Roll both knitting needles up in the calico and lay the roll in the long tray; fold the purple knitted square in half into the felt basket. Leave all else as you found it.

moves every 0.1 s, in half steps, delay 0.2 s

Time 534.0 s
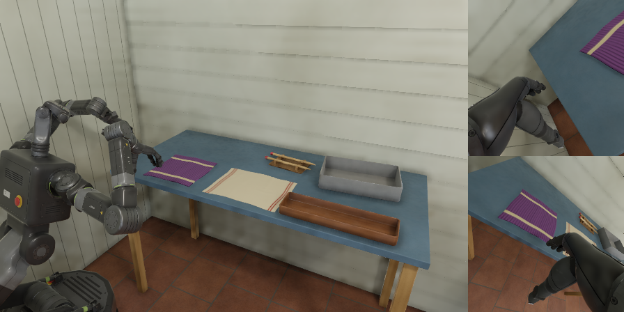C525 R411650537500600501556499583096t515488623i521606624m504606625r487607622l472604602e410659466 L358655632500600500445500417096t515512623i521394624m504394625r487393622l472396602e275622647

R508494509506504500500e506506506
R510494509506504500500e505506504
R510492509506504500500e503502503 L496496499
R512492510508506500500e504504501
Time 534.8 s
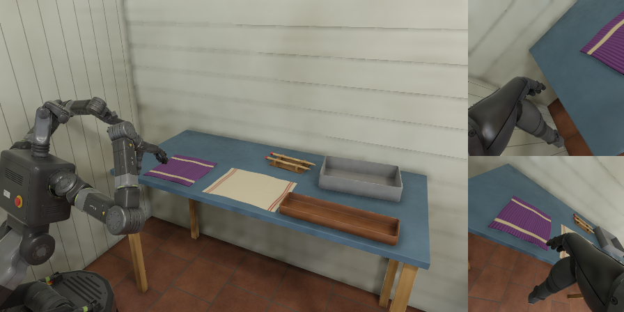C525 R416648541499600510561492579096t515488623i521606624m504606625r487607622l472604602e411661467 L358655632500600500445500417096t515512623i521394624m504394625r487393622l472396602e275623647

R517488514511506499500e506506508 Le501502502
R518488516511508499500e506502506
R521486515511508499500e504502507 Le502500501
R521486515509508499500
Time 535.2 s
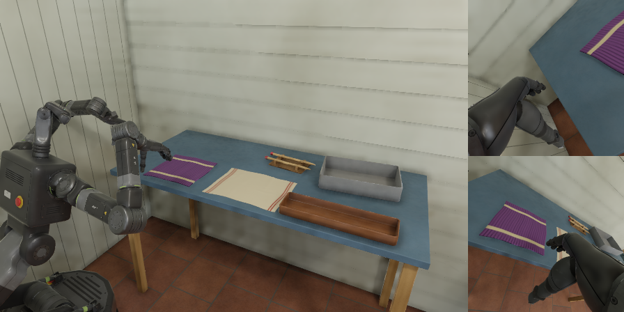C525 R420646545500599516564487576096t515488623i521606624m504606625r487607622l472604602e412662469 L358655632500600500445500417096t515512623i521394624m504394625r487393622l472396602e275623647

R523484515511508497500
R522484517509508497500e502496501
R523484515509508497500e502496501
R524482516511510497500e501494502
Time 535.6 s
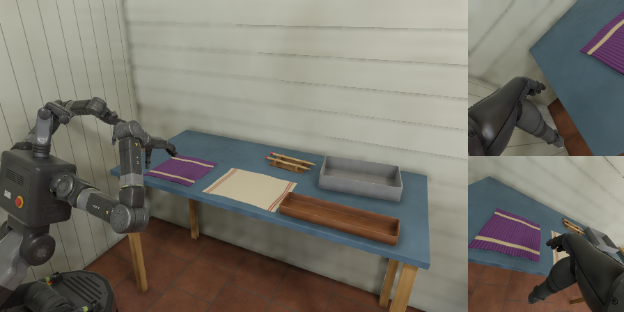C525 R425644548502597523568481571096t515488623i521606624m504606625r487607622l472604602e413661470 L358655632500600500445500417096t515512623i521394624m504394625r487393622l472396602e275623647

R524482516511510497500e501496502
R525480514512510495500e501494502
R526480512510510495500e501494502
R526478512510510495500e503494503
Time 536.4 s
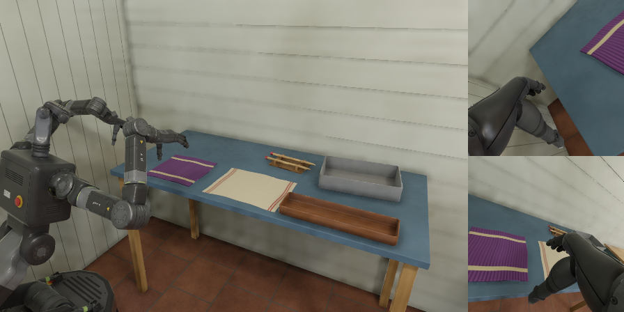C525 R436636555511592536576468557096t515488623i521606624m504606625r487607622l472604602e414659472 L358655632500600500445500417096t515512623i521394624m504394625r487393622l472396602e275623647

R429496528509464517500e499504498
R405494529511454520500e499504498
R392490523510450522500e499502498
R384486517510448522500e500500500
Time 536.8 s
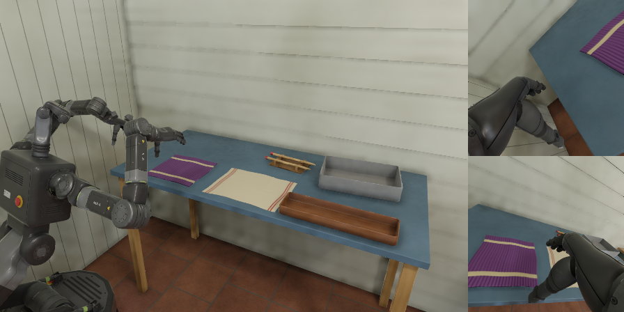C525 R430635560500590543570469565096t515488623i521606624m504606625r487607622l472604602e414659472 L358655632500600500445500417096t515512623i521394624m504394625r487393622l472396602e275623647

R384482508508446521500e501496502
R393482503505448518500e503492503
R413486505502456515500e504488507
R447498517496472511500e507484511
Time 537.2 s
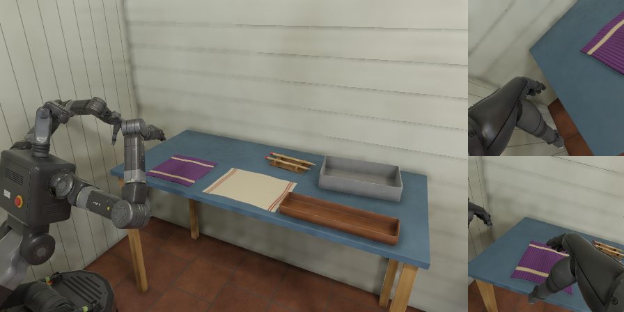C525 R406633564470585543547473584096t515488623i521606624m504606625r487607622l472604602e414658472 L358655632500600500445500417096t515512623i521394624m504394625r487393622l472396602e275623647

R489514536491490508500e509480517
R518524551487504502500
R530530557485510495500
R530530557485512493500
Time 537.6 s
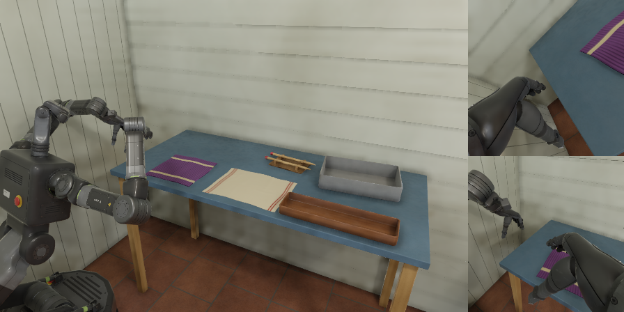C525 R395633567455583534530478593096t515488623i521606624m504606625r487607622l472604602e416655474 L358655632500600500445500417096t515512623i521394624m504394625r487393622l472396602e275622647

R526528558484514491500
R521524555485514489500
R518522551484512485500
R517520547484512485500
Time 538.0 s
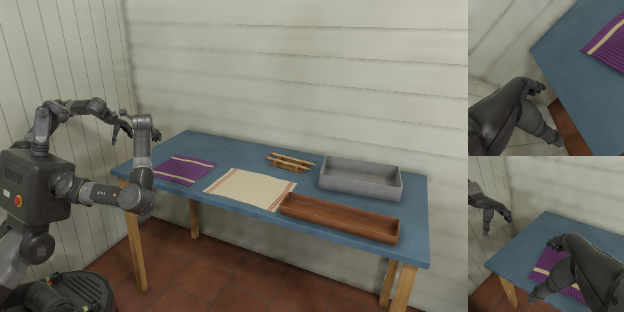C525 R401639579460588528537488592096t515488623i521606624m504606625r487607622l472604602e419649482 L358655632500600500445500417096t515512623i521394624m504394625r487393622l472396602e275622647

R516518545486514483500
R515514540488514484500
R514510536489512482500
R511508531489512482500
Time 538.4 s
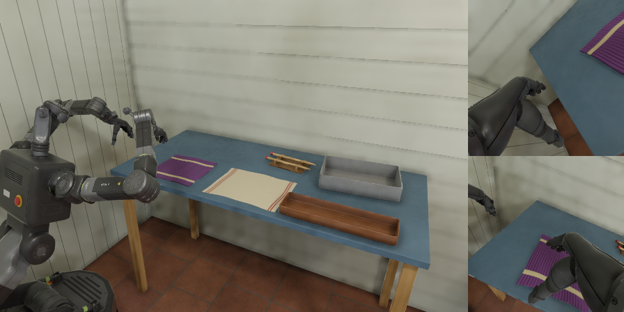C525 R406645589472594520544494590096t515488623i521606624m504606625r487607622l472604602e421641491 L358655632500600500445500417096t515512623i521394624m504394625r487393622l472396602e275622647

R510506528489512482500
R511504524490510484500
R510502522492510485500
R509500517492510485500
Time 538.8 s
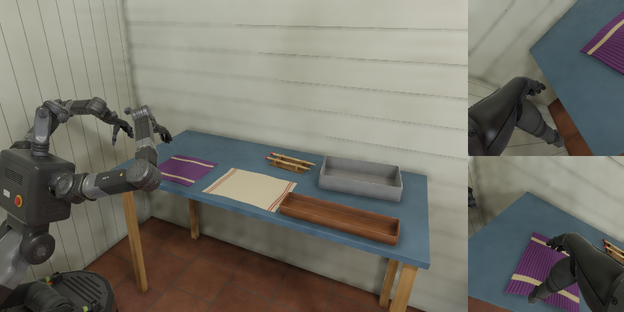C525 R410647596485598514551496586096t515488623i521606624m504606625r487607622l472604602e421635499 L358655632500600500445500417096t515512623i521394624m504394625r487393622l472396602e275622647

R508498515494508486500
R507498511494508486500
R506498508495508488500
R504496507497506491500
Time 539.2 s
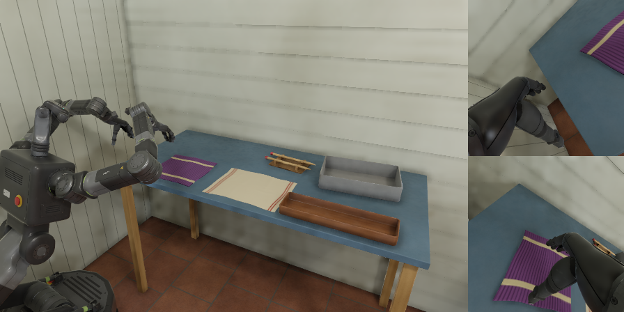C525 R413648600496600509556495582096t515488623i521606624m504606625r487607622l472604602e421631504 L358655632500600500445500417096t515512623i521394624m504394625r487393622l472396602e275622647

R503496505498504493500
R501496504
hold
hold
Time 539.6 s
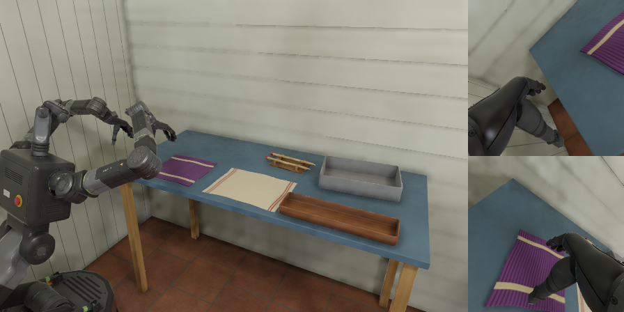C525 R415648601503600506560493580096t515488623i521606624m504606625r487607622l472604602e420628507 L358655632500600500445500417096t515512623i521394624m504394625r487393622l472396602e275622647

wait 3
R496496499
R495496496
hold
R496496499
hold
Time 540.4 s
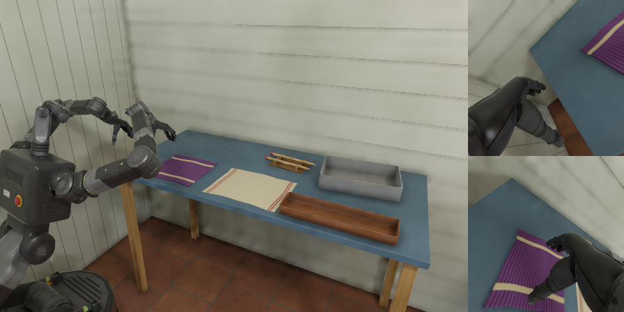C525 R415648602504600506560493580096t515488623i521606624m504606625r487607622l472604602e420628507 L358655632500600500445500417096t515512623i521394624m504394625r487393622l472396602e275622647

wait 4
B500499500
B501495500
B502490501
B503485501
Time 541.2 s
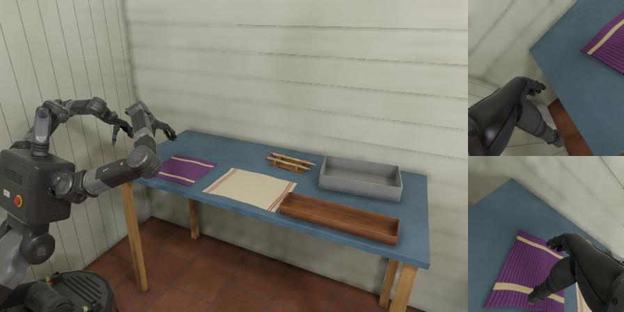C525 R415647602504600506560493580096t515488623i521606624m504606625r487607622l472604602e420628507 L358655632500600500445500417096t515512623i521394624m504394625r487393622l472396602e275622647

B503480501
B504475502
B505470502
B507466502
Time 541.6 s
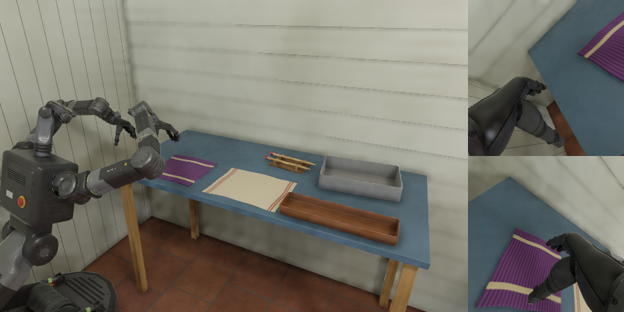C525 R419647600504600506560493580096t515488623i521606624m504606625r487607622l472604602e425628505 L363655630500600500445500417096t515512623i521394624m504394625r487393622l472396602e280622645

B507462502
B508458503
B508453504
B509449504
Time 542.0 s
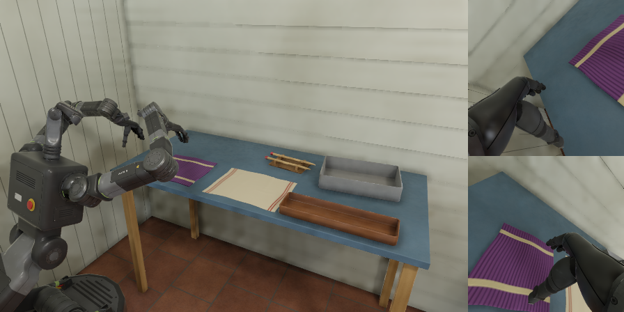C525 R432647595504600506559493580096t515488623i521606624m504606625r487607622l472604602e438628501 L375655625500600500445500416096t515512623i521394624m504394625r487393622l472396602e292622639

B510446504
B511443504
B511440504
B511437504
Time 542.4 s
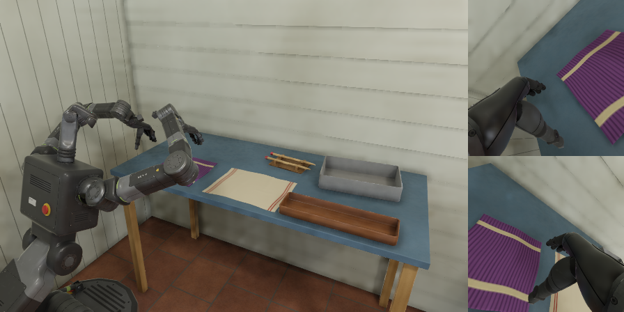C525 R450647588504600506558493581096t515488623i521606624m504606625r487607622l472604602e458628494 L393655617500600500446500416096t515512623i521394624m504394625r487393622l472396602e310622631

B511435504
B512432505
B513430505
B513429505
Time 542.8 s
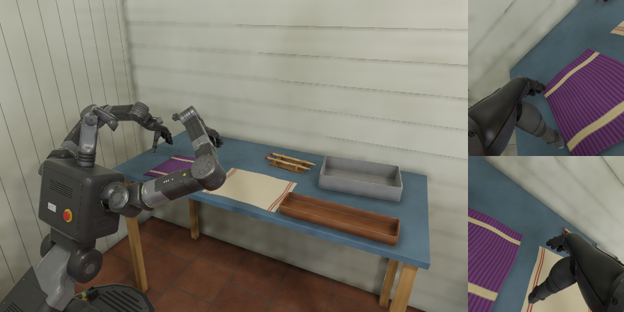C525 R474647580504600506557493582096t515488623i521606624m504606625r487607622l472604602e482628486 L416655608500600500447500415096t515512623i521394624m504394625r487393622l472396602e333622621

B513429505
B513428505
B513428505
B513427505
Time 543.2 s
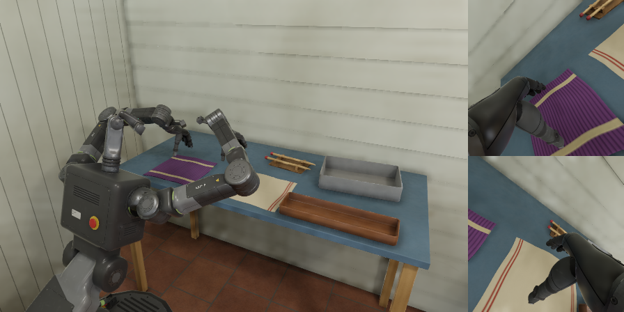C525 R501648571503600506556493583096t515488623i521606624m504606625r487607622l472604602e511628477 L443655598500600500448500414096t515512623i521394624m504394625r487393622l472396602e359622610

B514428505
B514428505
B513429505
B512431505
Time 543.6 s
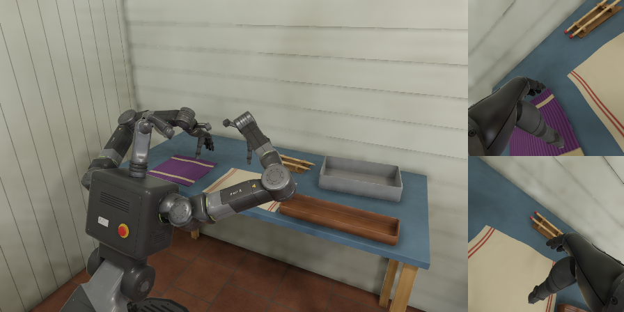C525 R528647562503600506555493583096t515488623i521606624m504606625r487607622l472604602e539628468 L470655588500600500450500414096t515512623i521394624m504394625r487393622l472396602e386622599

B512433504
B512434504
B511437504
B511440505
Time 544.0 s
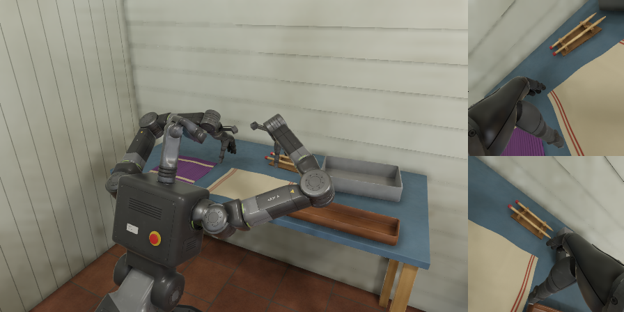C525 R554647553503600506554493584096t515488623i521606624m504606625r487607622l472604602e567628460 L496655579500600500451500413096t515512623i521394624m504394625r487393622l472396602e412622588

B510443504
B510446504
B509449503
B509454503
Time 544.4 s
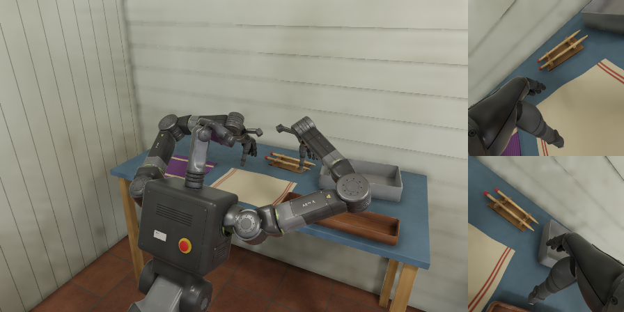C525 R578648547503600506553493585096t515488623i521606624m504606625r487607622l472604602e592628453 L519655572500600500452500412096t515512623i521394624m504394625r487393622l472396602e435622580

B508458503
B507462503
B506466503
B505471502
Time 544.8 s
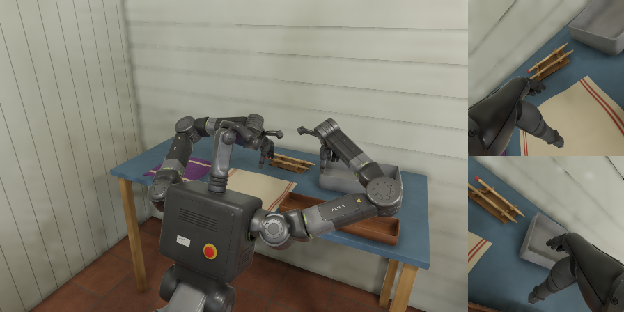C525 R596647541503600506552493585096t515488623i521606624m504606625r487607622l472604602e611628448 L537655566500600500453500412096t515512623i521394624m504394625r487393622l472396602e453622573

B504476502
B503480501
B503485501
B502490500
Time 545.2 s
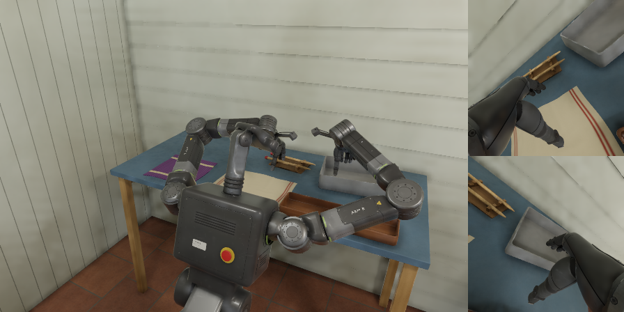C525 R608648538503600506551493586096t515488623i521606624m504606625r487607622l472604602e623628445 L549655562500600500453500411096t515512623i521394624m504394625r487393622l472396602e464622569

B501495500
hold
hold
hold
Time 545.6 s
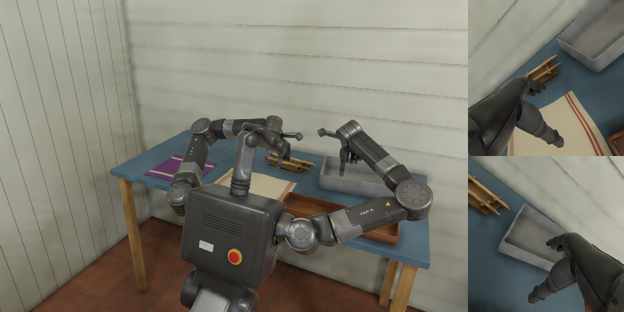C525 R612648537503600506551493586096t515488623i521606624m504606625r487607622l472604602e628628444 L553655561500600500454500411096t515512623i521394624m504394625r487393622l472396602e469622568

hold
Rt500501500i500499500m500499500r500499500l500499500 L505504525502502499500t500499500i500501500m500501500r500501500l500501500
Rt500506501i500494501m500493500r500493500l500495503 L510510555506506495500t500494501i500506501m500507500r500507500l500505503
Rt500511501i500489501m500488500r500488500l500492504 L513516581508508494500t500489501i500511501m500512500r500512500l500508504
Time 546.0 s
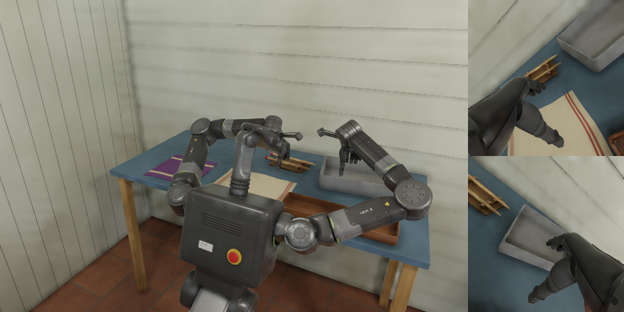C525 R612647537503600506551493586096t515488623i521606624m504606625r487607622l472604602e628628444 L553655561500600500454500411096t515512623i521394624m504394625r487393622l472396602e469622568

Rt500515501i500486501m500488500r500488500 L515518588511508493500t500485501i500514501m500512500r500512500
R496496499t500513500i500488500m500488500r500488500l501493503 L517520593511508493500t500487500i500512500m500512500r500512500l501507503e487530515
Rt500512500i500489500m500488500r500488500l501493503 L517520593511508493500t500488500i500511500m500512500r500512500l501507503e488528513
Rt500513500i500489500m500488500r500488500l500489502 L517518593511508493500t500487500i500511500m500512500r500512500l500511502
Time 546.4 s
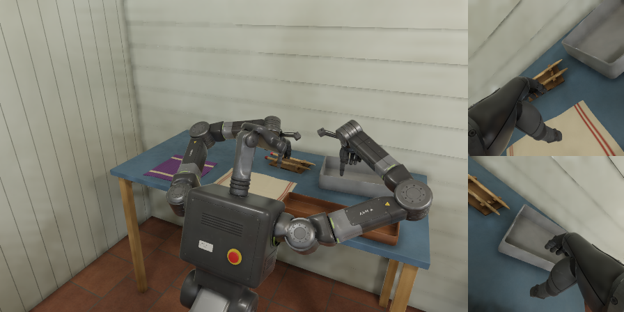C525 R612648537503600506551493586080t515500624i521593626m504595625r488595622l472597606e628628444 L556658576503600505449506414079t515500624i521406626m504405625r488405622l472403606e466628571

Rt500511500i500489500m500488500r500489500l500486501 L517520595511508491500t500487500i500511500m500512500r500512500l500514501
Rt500504500i500499500m500499500r500495500l500492500 L517524593511508491500t500490500i500512500m500512500r500512500l500512500
Rt500499500i500499500m500499500l500500499 L517526589511508493500t500501500i500501500m500501500r500506500l500508500
Ri500499500m500499500r500498500l500498500 L513522573510508495500t500495499i500504499m500502499r500505500l500506500e504528507
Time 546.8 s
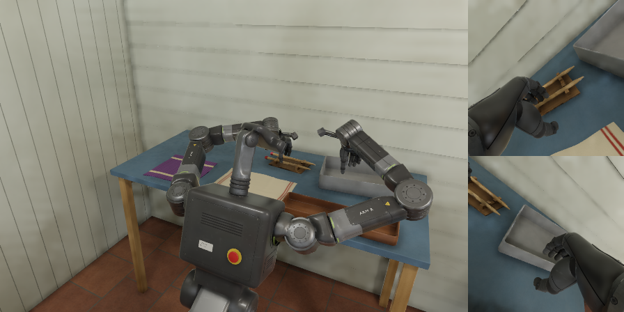C525 R612647537503600506551493586049t515515624i521579626m504579625r488580622l473583609e628627444 L561663596508599512445514418048t515484625i521421626m504421625r488420622l473417609e465634573

Rt500506499i500494499m500496499 L510518555508506494500t500498500i500503500m500504500e503520505
Rt500502500i500497500m500498500 L504508528t500496500i500504500m500505500
Rt500503500i500498500m500499500 Lt500499500i500501500m500499500
Rt500509499i500495500m500497500 Lt500491498i500505499m500501499
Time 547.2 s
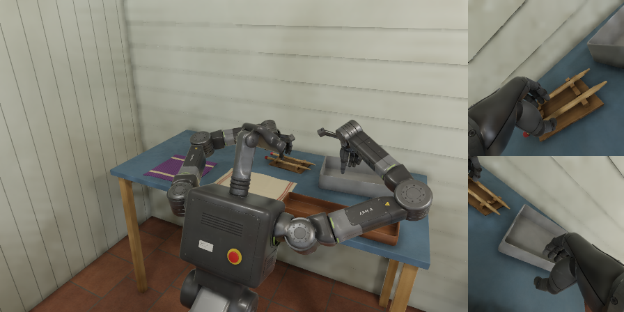C525 R612648537503600506551493586046t515516624i521576625m504577625r488577622l473579609e628628444 L564668612513598517441521422036t515479624i521428625m504427625r488429622l473426609e465640575

Rt500501500i500501500m500499500 Lt500498500i500501500m500501500
Rt500498500i500502500 Lt500494499i500504499m500503500
Lt500503501i500498501m500501501
Lt500503501
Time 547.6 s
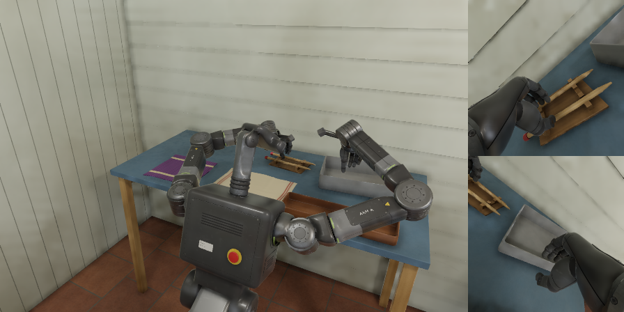C525 R612647537503600506551493586036t515523624i521572625m504575625r488576622l473578609e628628444 L564668613514597518441522422028t515473623i521432625m504429625r488429622l473427609e465640575

hold
Li500499500
hold
hold
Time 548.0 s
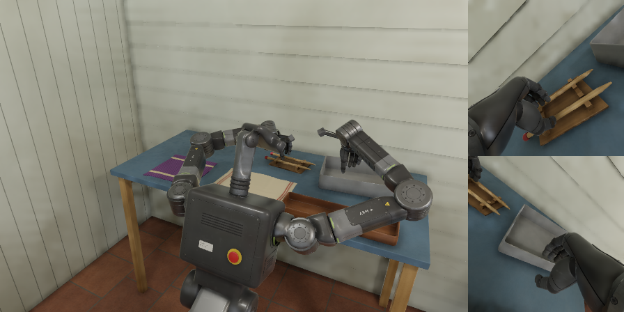C525 R612647537503600506551493586042t515519624i521575625m504575625r488576622l473578609e628628444 L564668613514597518441522422032t515476625i521430626m504430626r488429622l473427609e465640575

hold
L496496499
L496494499
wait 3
L496510499
L492530500
L489548501
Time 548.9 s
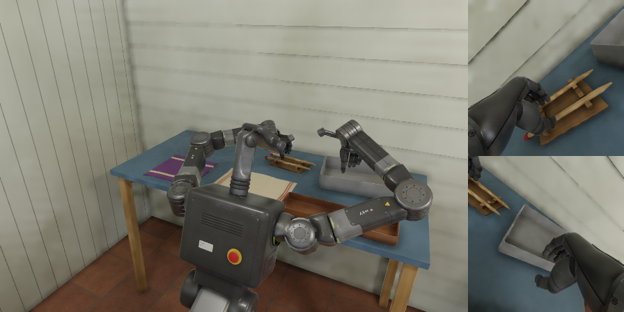C525 R612647537503600506551493586042t515519624i521575625m504575625r488576622l473578609e628628444 L564668613514597518441522422032t515476625i521430626m504430626r488429622l473427609e465640575

L489552503500498500500
L492540500
L496522501
L498510499
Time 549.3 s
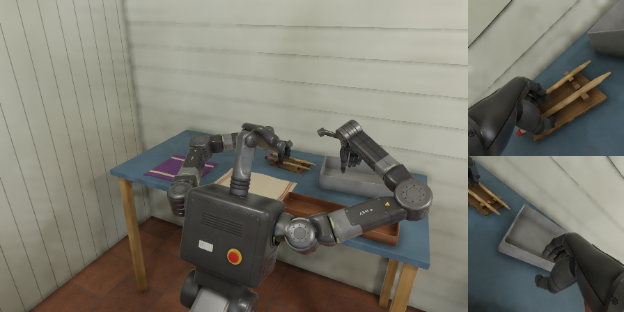C525 R612647537503600506551493586042t515519624i521575625m504575625r488576622l473578609e628628444 L563676613513597518442522422032t515476625i521430626m504430626r488429622l473427609e463644577

hold
Lt500502500
L498508501
Lt500503501
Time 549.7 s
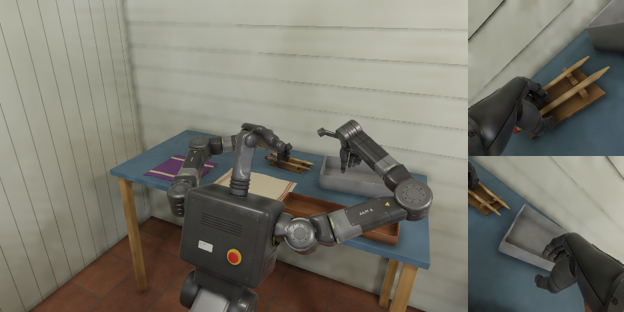C525 R612647537503600506551493586042t515519624i521575625m504575625r488576622l473578609e628628444 L563678613514597518442522422030t515475624i521430626m504430626r488429622l473427609e463646577

hold
hold
L498500501t500497501i500506500m500506500r500505500l500505500
L496494499t500496500
L496494499502500499500t500495500i500507500m500506500r500505500l500505500
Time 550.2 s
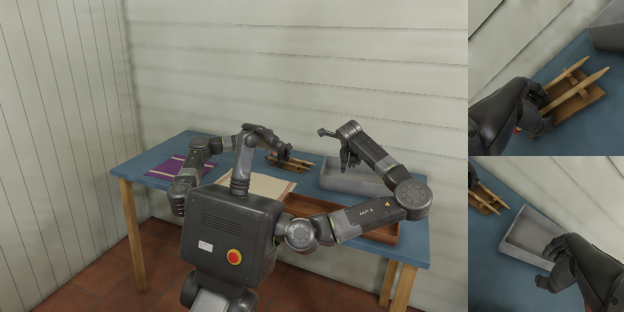C525 R612647537503600506551493586042t515519624i521575625m504575625r488576622l473578609e628628444 L563678613513598518442522422030t515475624i521430626m504430626r488430622l473427609e463646577

Lt500494500i500507500m500506500r500505500l500505500
Li500506500m500506500r500505500l500505500
Lt500495500i500507500m500506500r500505500l500505500
Lt500494499i500502499m500506499r500505500l500505500
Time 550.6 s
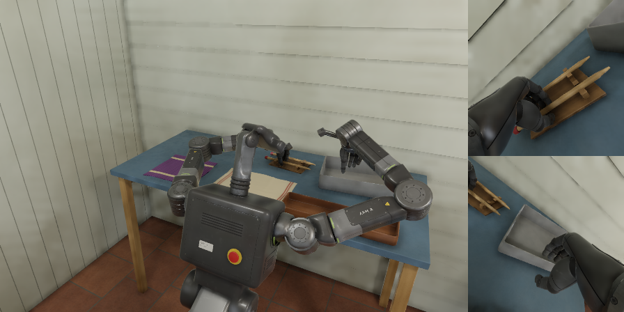C525 R612647537503600506551493586042t515519624i521575625m504575625r488576622l473578609e628628444 L562678613514597518442523422015t515469625i521439626m504439626r488437622l472434609e462646577

Lt500494499m500506499r500505500l500505500
Lt500496499i500505499m500501499r500508500l500508500
Lt501492497i500508498m500502498r500507500l500507500
Lt501487496i499509498m500503498r500503499
